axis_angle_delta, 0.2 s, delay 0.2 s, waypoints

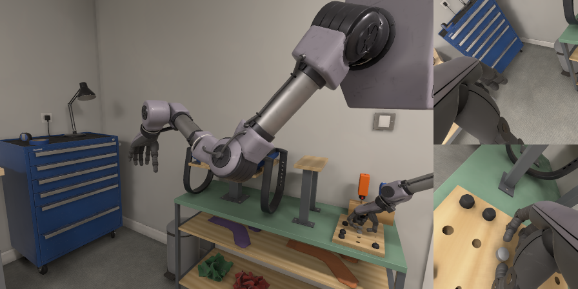R 172 -356 736, 0 -1 -100, 98 20 -1, 19, tips 16 23 109, 23 70 110, 5 43 74, -11 40 66, -27 38 59. L 592 424 1038, 0 0 -100, -100 0 0, 96, tips 15 12 123, 26 -105 124, 5 -106 125, -16 -106 122, -40 -102 103. Base. Camera -223 715 1263, 80 -58 -17, -58 -81 2

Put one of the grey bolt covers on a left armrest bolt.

right position: 0.9 -0.3 -0.7; rotation: -0.92 0.38 -0.12 0.4; thumb: 0.0 0.0 0.0; index: 0.0 0.0 0.0; middle: 0.0 0.0 0.0; ring: 0.0 0.0 0.0; little: 0.0 0.0 -0.1
left position: 0.0 0.0 0.1; thumb: 0.0 0.0 0.0
base: 0.0 0.0 0.0
